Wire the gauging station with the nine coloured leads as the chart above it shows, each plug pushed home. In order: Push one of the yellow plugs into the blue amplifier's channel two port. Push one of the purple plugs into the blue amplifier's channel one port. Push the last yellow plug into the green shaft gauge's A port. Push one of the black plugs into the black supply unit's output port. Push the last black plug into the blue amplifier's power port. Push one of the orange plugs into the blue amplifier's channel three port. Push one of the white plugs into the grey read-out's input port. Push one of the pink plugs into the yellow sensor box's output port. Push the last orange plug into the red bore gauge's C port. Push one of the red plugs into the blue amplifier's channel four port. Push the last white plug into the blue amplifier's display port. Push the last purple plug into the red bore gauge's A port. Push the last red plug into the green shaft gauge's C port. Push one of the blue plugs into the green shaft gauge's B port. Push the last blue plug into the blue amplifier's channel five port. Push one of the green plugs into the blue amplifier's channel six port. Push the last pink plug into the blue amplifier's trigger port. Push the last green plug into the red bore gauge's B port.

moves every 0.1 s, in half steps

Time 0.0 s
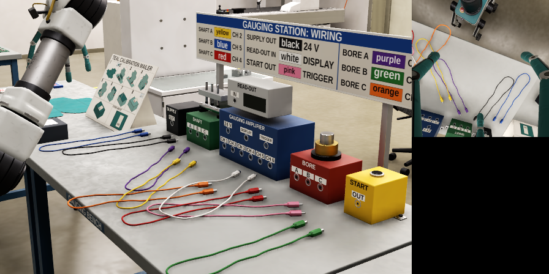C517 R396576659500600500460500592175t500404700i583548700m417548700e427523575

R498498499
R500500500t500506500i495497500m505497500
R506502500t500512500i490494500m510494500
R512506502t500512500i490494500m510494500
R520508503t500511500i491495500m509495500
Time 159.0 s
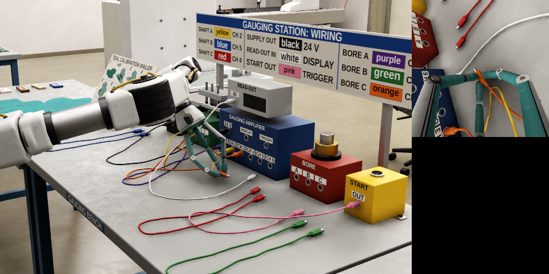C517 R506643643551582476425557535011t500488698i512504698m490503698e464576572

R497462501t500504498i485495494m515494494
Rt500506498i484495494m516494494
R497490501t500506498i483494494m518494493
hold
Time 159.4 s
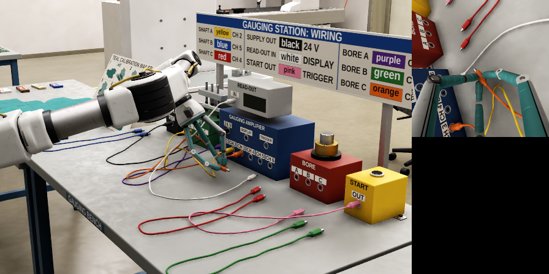C517 R506640643551582476425557535009t500490697i512504698m490502698e464574572

Ri482494494
Rm519495493
R499496489499496497500t500508497i477492490m524492489
R503490467499486496500t500509497i475491489m525491489
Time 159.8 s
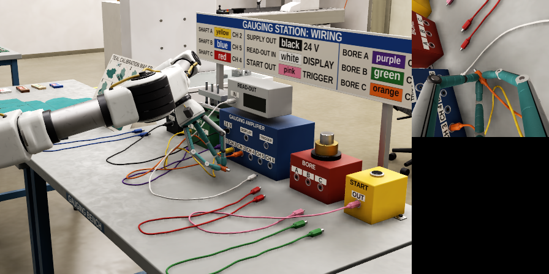C517 R507640643552582476425557534008t500491696i512503698m491502698e464574572

R506484437500474494500m526491489
R510478406503462492500m526492489
R516478383503456492500i474491489e495494324
R526478365501452490500t500507498i474492489e481502298
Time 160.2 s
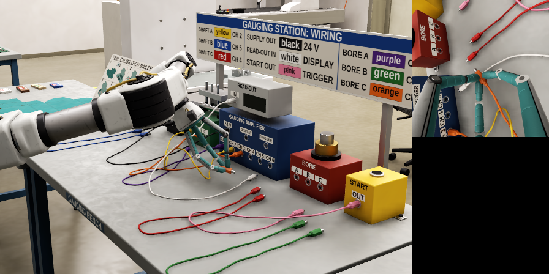C517 R509637631558580486423560522007t500491696i512503698m491502698e465572552

R535484356501452492500m527493488e464514290
R545490353501452492500
R555496354501452492500
R562500358501450490500t500506498i474493489m527494488
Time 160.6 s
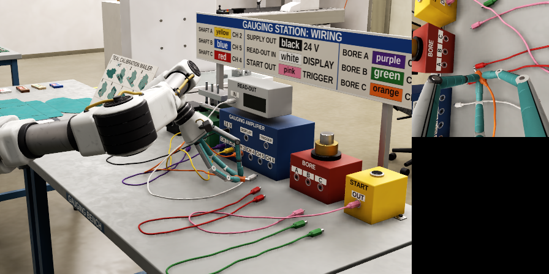C517 R518635606564577506423564498007t500492696i512504698m491503698e458575518

R576504372502450488500
R594510388502450488500e421556369
R614516422502450488500i474494489m527495489
R630520463502450488500
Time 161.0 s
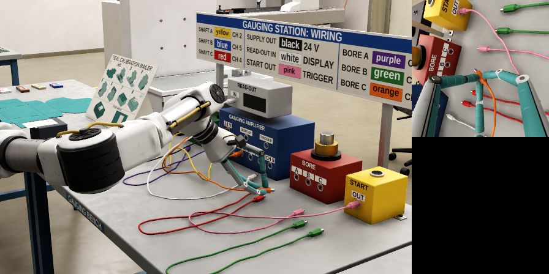C517 R534637591563573525430568478007t500492696i512504698m491503698e446584495

R631520499502450488500t500505499
R621516523500450487500i474494489
R597508532502454488500m527495489
R573502535502460488500i473494489
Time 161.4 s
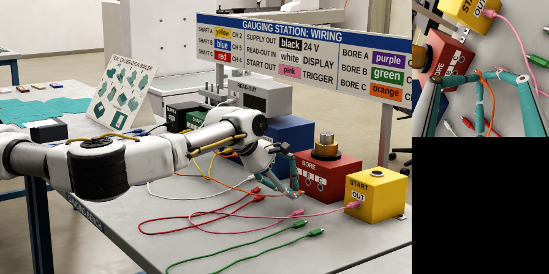C517 R552640594558570541442571461007t500492697i512504698m491504698e449589498

R547500528503472491500t500504499
R529498520
R513498513501492496500
R504496508t500503499m528495488
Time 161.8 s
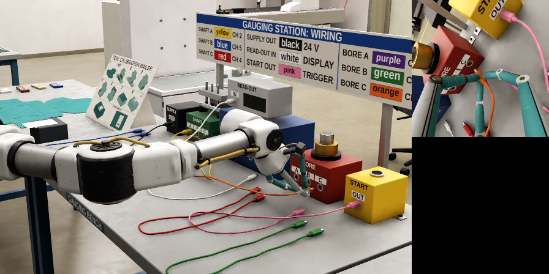C517 R558640598556568548448574457008t500492697i512505698m491504698e452592502

hold
hold
Rm528496488
Rt500502499i472494488
hold
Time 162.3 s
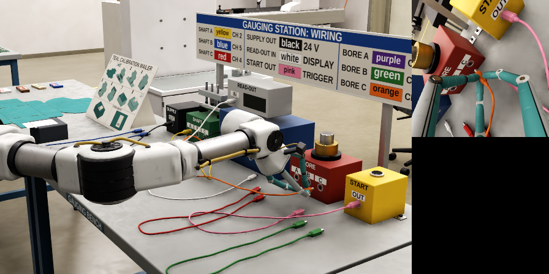C517 R558640598556567548449574456008t500492697i512505698m491504698e452592502

Rt500502500i472495488
R499496504501502498500
R502496507501504496500
R505494510501506496500
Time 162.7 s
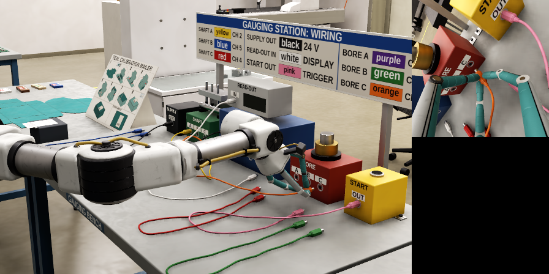C517 R558640598556567548449574457008t500492697i512505698m491504698e452592502

R506494513501506496500
R512498515
R520502521
R523506525
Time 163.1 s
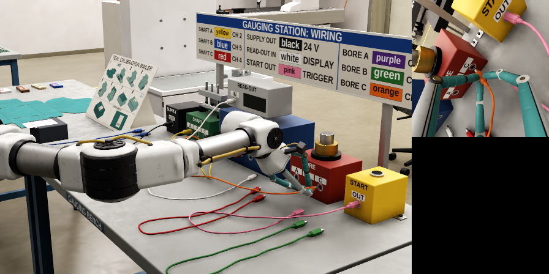C517 R560640600559566547449575459008t500492697i512505698m491504698e453592504

R518504521
R510502514
R506496508
R504496508
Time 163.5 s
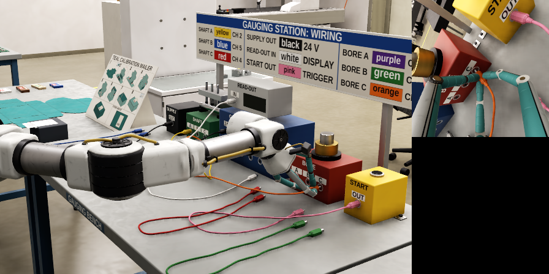C517 R563641603559566547449575459008t500492697i512505698m491504698e455593507

R504496506
R504496506
Re504498508
hold
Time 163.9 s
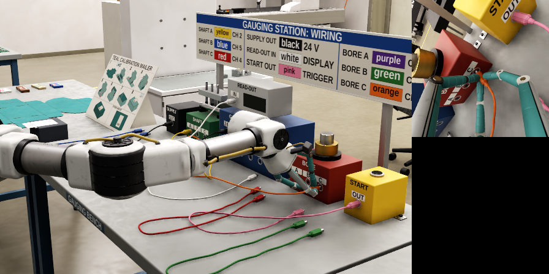C517 R564641603559566547448575459008t500493697i511506698m491505698e456592508

hold
hold
hold
hold
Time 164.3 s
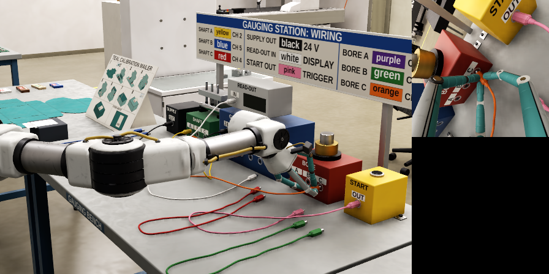C517 R564641603559566547448575459008t500493697i511506698m491505698e456592508

R501496504t500503499i465489483m536490482
R503496505t500508497i459485479m542486478
R504496506i458485478m543486477
R506496508i461487480m540488479
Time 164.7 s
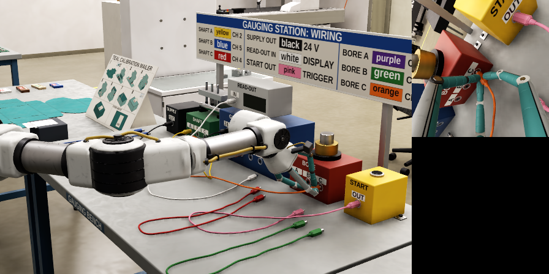C517 R564641604559566547448575459006t500494696i511506698m491505698e456592509

R509494511m540489480
R512494515t500506498
R516494516m540489479
R518496516
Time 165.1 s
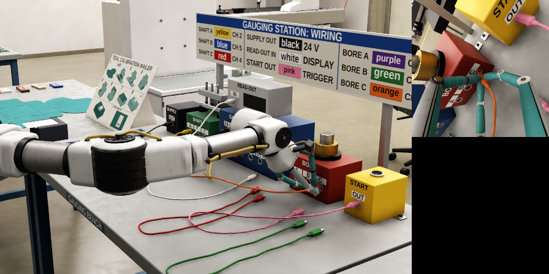C517 R565640604559566546448575459006t500496696i511508698m491506698e457592510

R511496512t500504499i462486480
R500498506t500503499m541489479
R495498503t500515493i468480484m533479483
R494498500t500515492
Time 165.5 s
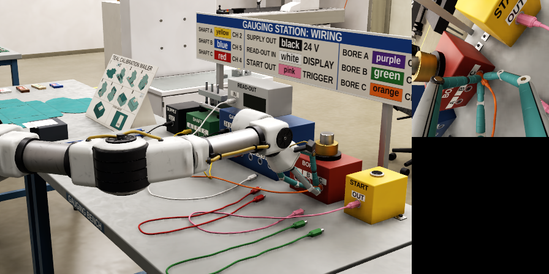C517 R566641605559566546448575459005t500496695i511507698m491505698e457592511

R494498500
Ri466482483m532486484
R495498503m533491484
Rm534492484
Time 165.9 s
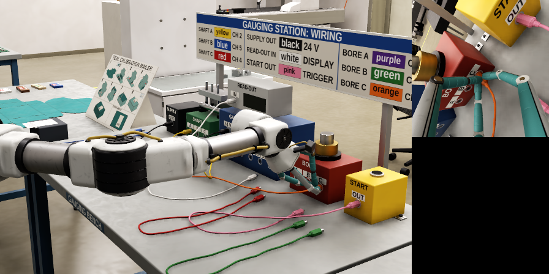C517 R566641605559566547449575459002t500498694i510505697m492499697e457592510

Rt500512495m534493484
Rm535493484
Rt500506498i483492493m518496493
Rt500499500i500500501m500499500
Ri501500500m499501500
Rt500499500i501500500m498501500
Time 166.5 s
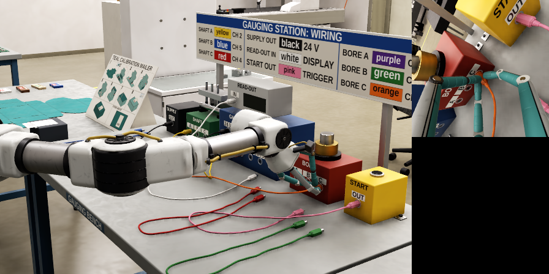C517 R566641604559566547449575459005t500496694i513506698m490500698e457592510

Rt500499500i501501499m498501500
Rt500498500i501501500m498501500
Rt500486503i508506501m491508501
Rt500477504i514509501m487511501
R496496501t500482504i510507501m489510501
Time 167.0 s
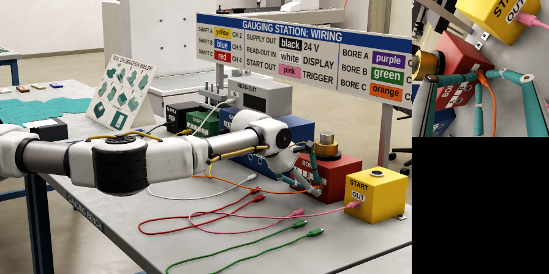C517 R566641605559566547449575459028t500482697i521511699m482507699e457592510

Rt500490502i504503500m494506500
Rt500490503i499500500m498503500
Rt500489503
Rt500487503
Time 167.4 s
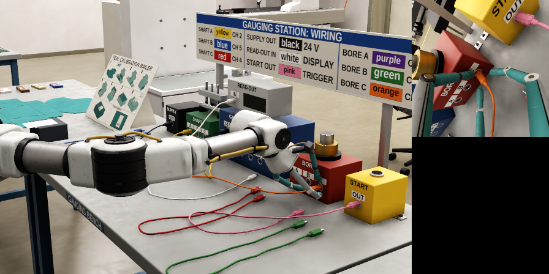C517 R565641604559566547448575459038t500479697i524514699m476513699e456592510

R499492502t500486503
R496486501t500485504
R491478497t500484504
R483462494t500484503
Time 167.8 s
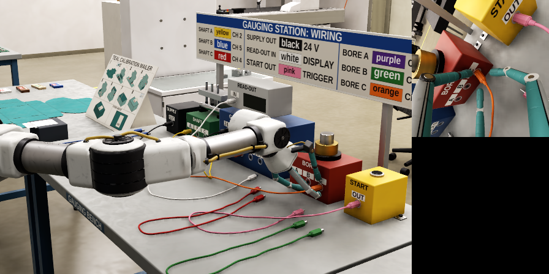C517 R564640603559566546448575459041t500475699i524514699m476513699e456592509

R472446489499502502500t500485502
R451442488496502505500
R427452491493502508500t500494501
R405472502492502510500t500505499
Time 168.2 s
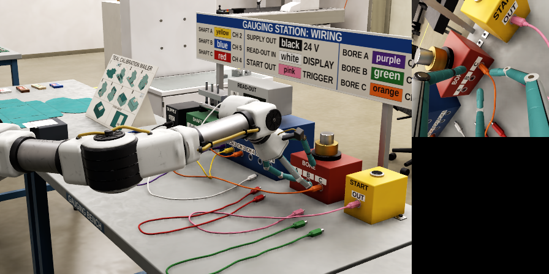C517 R556633602558568545446573458050t500461701i524514699m476513699e453588505

R393490517492502512500t500510498
R388504532491502514500t500509498e489482488
R389510543489500513500t500505499e496480499
R389514548489500513500t500502500e500476506
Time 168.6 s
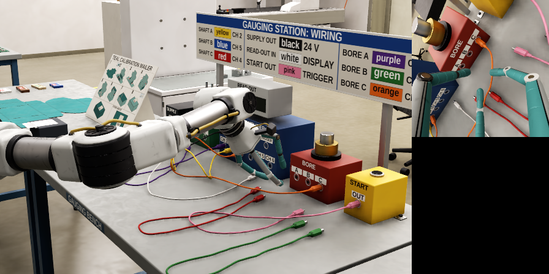C517 R539634606554574541441567455044t500471699i524514699m476513699e451585502

R392512553490500511500e506478515
R406516555492502512500e513482525
R429520556492502512500
R460524550492502512500
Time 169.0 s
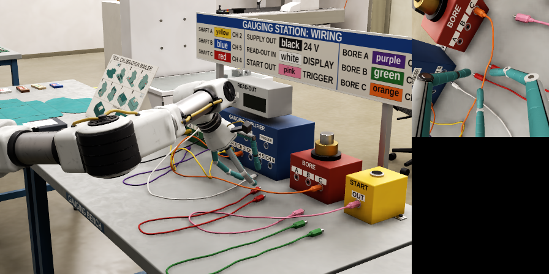C517 R524637614549579537437561453043t500472699i524514699m476513699e452581505

R484520535492500512500
R499514521
R501506509496500505500
hold
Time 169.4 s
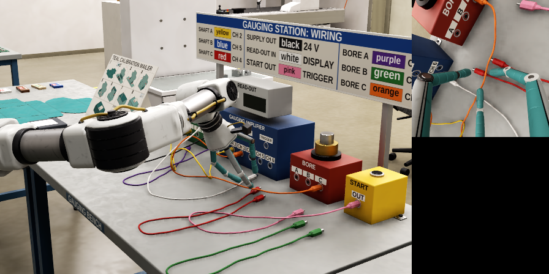C517 R524640617545582534434557451043t500472699i524514699m476513699e455580510

hold
hold
R509496511t500503500i498499500m502500500
R520498521500502500500t500505500i496498500m504499500
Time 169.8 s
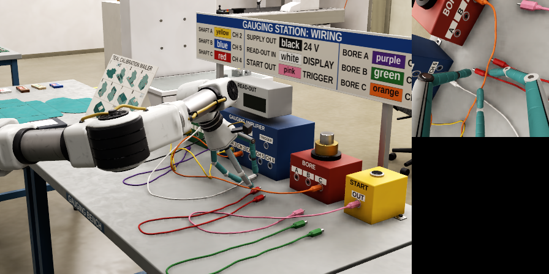C517 R524640618545582534434557451041t500474699i523513699m477513699e456580511

R527500532500504500500t500505500
R530504535t500505500i497498500m503498500
R527510532501504498500t500505500i497498500m503498500
R523518527t500503500i497498500
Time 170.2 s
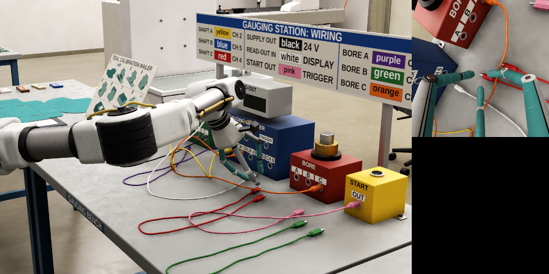C517 R529641623546583533433556452029t500480699i519511699m481511699e459580517

R515528518i497498500m503498500
R509532511t500506498i493496498m507496498
R503532505t500501500i499500500m500500501
R497528501t500504499i495497499m504497499
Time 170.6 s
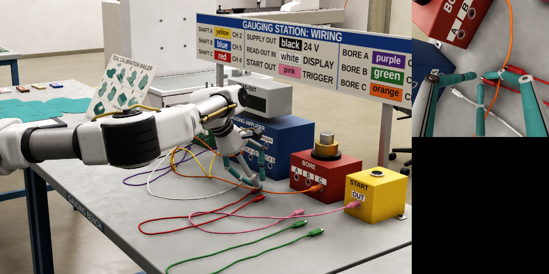C517 R531647625546582533433557453021t500484699i514508698m485509699e460582520

R492520493t500497501i503502501m498501501
R484508484i502501501
R478502476
R473498472
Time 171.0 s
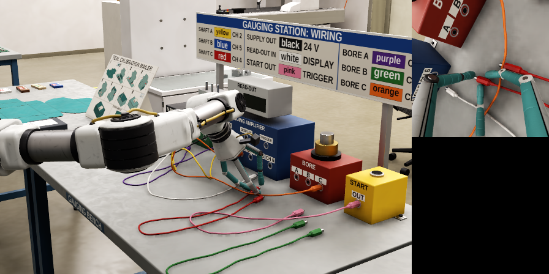C517 R529649622547582533433557453024t500482699i516509699m484509699e459584518

R475498473
R480498479
R489500490m499501501
R499502502i501502501e503496505
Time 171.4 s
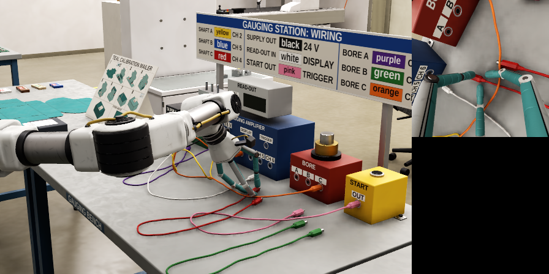C517 R527649619547582533433557453024t500482699i516508699m484509699e457584513

R505504510e508498515
R509506516
hold
Ri501503501
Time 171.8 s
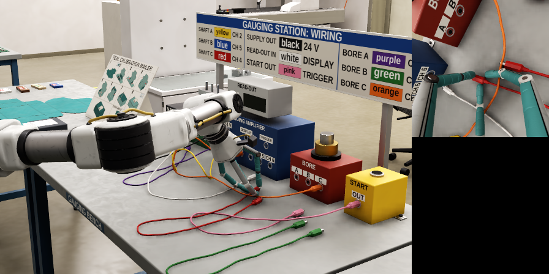C517 R528649620547582533433557453023t500482699i516508699m485508699e458583515

R501506504m498503501
Ri501504501
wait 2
R499514504497486501500t500504500i496500501m503499501
R499520502497474501500i496499501
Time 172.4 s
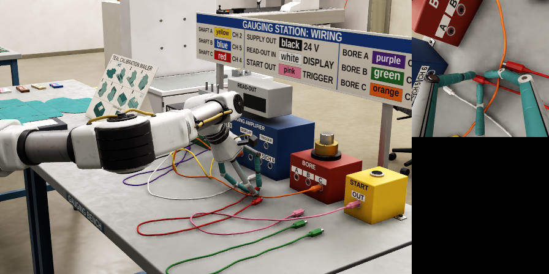C517 R528649621545582534434557450018t500484699i514506699m486506699e458583516

R499520502497474501500t500504500m503499500
R500518500t500501500m500502501
Rt500507498i493499498m507499498
Rt500511496i489497496m512497496
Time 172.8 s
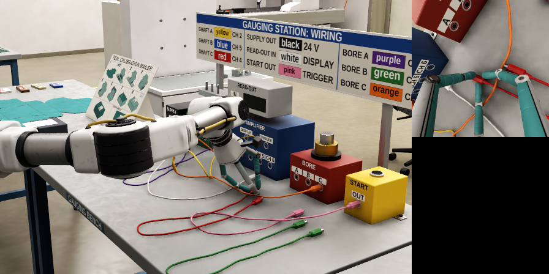C517 R528650621542582538439557445015t500483699i511503698m487503698e458585514

R497506503t500512496i488496496m514496496
R497494503t500513496i487496496m515496496
R497478503t500514496i486495495m516495495
R495462503t500514496i485495494m517494494
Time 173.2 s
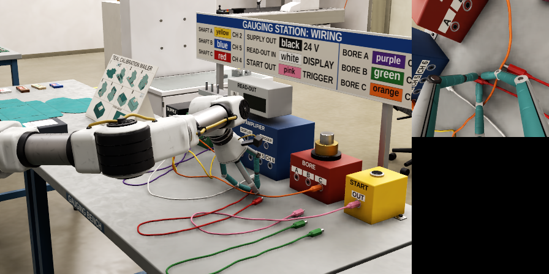C517 R528649621542583538439556444009t500490697i509502698m487505699e458585514

R495450503
R496446501t500506498i488498496m516492494
R497460501t500502500i491500498m512494496
hold
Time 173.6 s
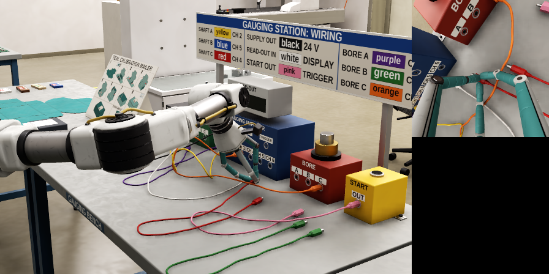C517 R528642621542583537439556444005t500494697i509501698m489505699e458583514

hold
Ri490499497m512495496
hold
hold
R485486514503504497500t500505498i487496495m516493494
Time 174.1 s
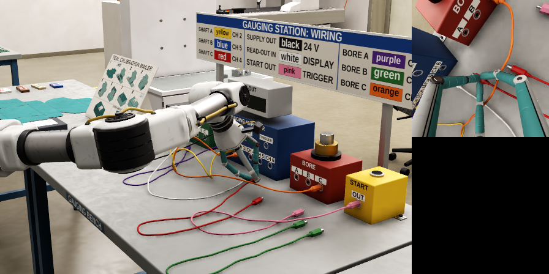C517 R528641621542583537439556444005t500494697i509501698m489505699e458582514

R469476530504510495500i486496495
R450464555504516493500t500507497i484495494m518492493e507468530
R435464575505522491500e513458551
R425476597505524491500t500506498e518452571
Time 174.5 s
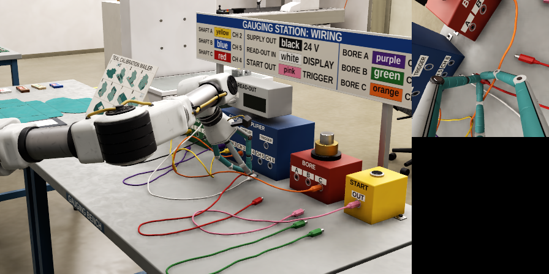C517 R523637628547581536437559450004t500495696i509501698m490504699e458578518

R421490611506526489500t500506498i482494493m519491492e524460592
R424508620506526489500i484496494m517491493e529470617
R437518625506526489500i484496494e528478632
R468522616506526489500
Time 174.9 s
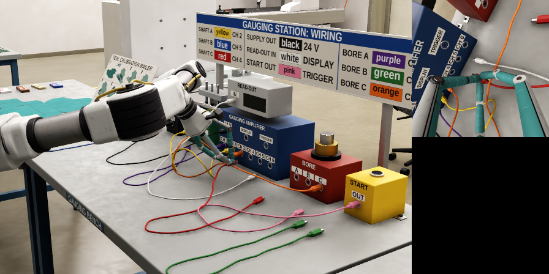C517 R512637646556576531434564461003t500496696i509500698m490504699e462572535

R501522599506526489500
R525514571506524489500
R532504549505520491500
R527498526
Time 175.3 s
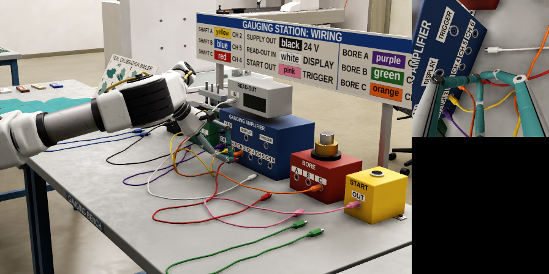C517 R514640659564572525433569472003t500496696i509500698m490504699e465571553

R518496515
R510496508
hold
hold
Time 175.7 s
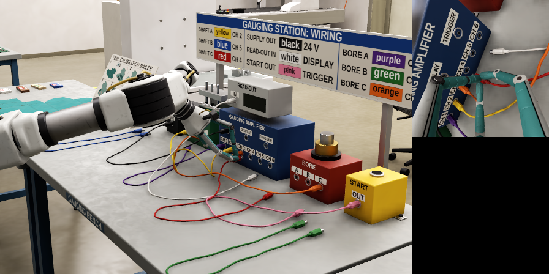C517 R517639661566572524433570474003t500496696i509500698m490504699e465572555

hold
hold
R493506489500492500500
R489514475499480502500
R487526464499466504500
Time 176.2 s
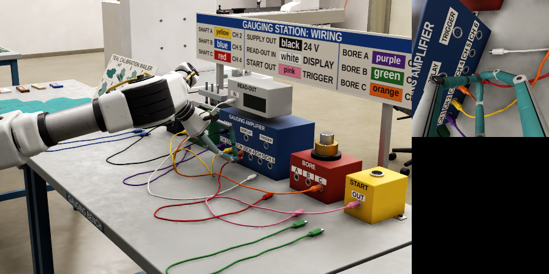C517 R516640660565572526434570472003t500496696i509500698m490504699e465573552

R486532460498458506500e497530406
R487534464498458506500
R489530469499462504500
R490524478
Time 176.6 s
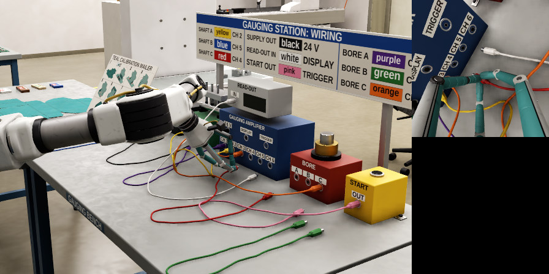C517 R514646654555574539440568457003t500496696i509500698m490504699e465577539

R492518485499486502500
R494510494
hold
hold
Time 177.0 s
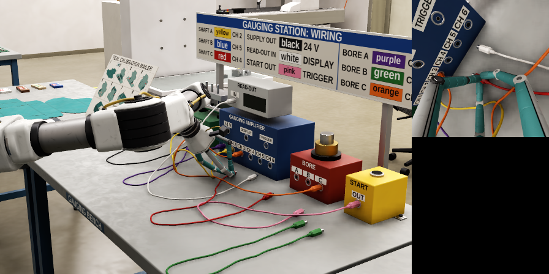C517 R513648653552574542442567453003t500496696i509500698m490504699e464579535

hold
hold
Rm517492493
Rt500499500i491500497m510496496
Rt500486502i505508500m496504499
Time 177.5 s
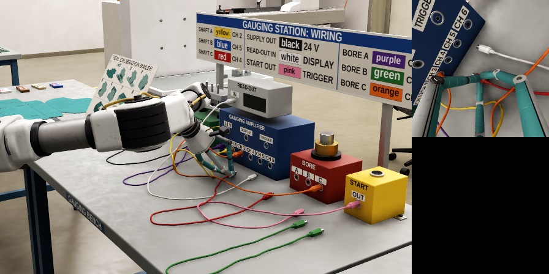C517 R513648653552574542442567453005t500494696i509500698m490504699e464579535

Rt500478503i514513501m487509500
R497494501t500480503i516514502m485510501
R497490501i512509502m488508502
R497482501496500505500m495504501
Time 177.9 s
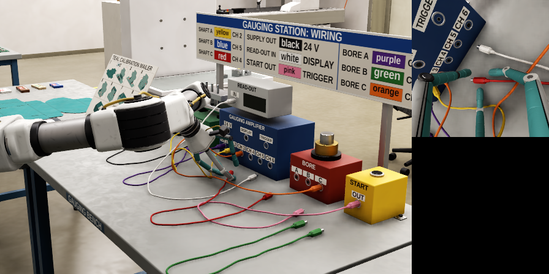C517 R513648653552574542442567453043t500472700i524513699m476513699e464579535

R497474501492500510500m497503501
R489462496489500513500m499501500
R478456489489500513500i499499500m501500500
R473458485490500511500m501499500
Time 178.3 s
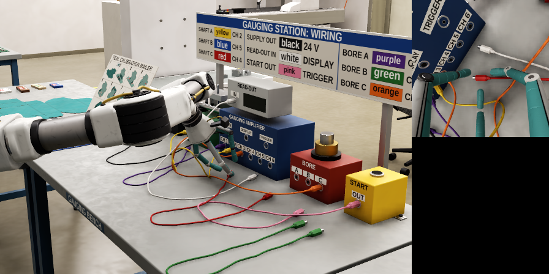C517 R511643651547580538438560450045t500472700i525515700m475515700e464576536

R476466484492500510500m501499500
R484478491
hold
hold
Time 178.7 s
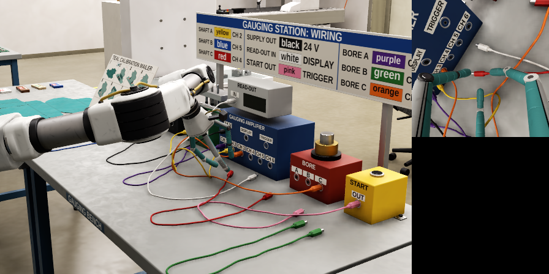C517 R509640649544582536436557449044t500472700i525514700m475514700e463574535

hold
R500496500500492500500
R501496496498484499500
R504498493500472500500
